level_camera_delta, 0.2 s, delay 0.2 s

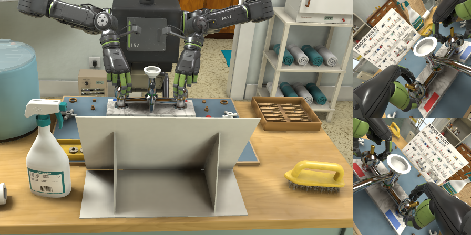R -144 643 1273, 0 100 0, 43 0 -90, 46, tips 14 14 124, 24 75 125, 7 75 125, -10 43 56, -22 42 51. L 58 643 1292, 0 100 0, 25 0 97, 47, tips 15 -14 124, 24 -76 125, 6 -76 125, -10 -43 56, -22 -42 51. Base. Camera 744, 3 50 86, 100 -7 0

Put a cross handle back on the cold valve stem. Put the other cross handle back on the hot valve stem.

R499450500499502500518t500493500i500511500m500512500r500497507l500498506 L501451500500499500518t500507500i500489500m500489500r501503507l500502506 B500500500
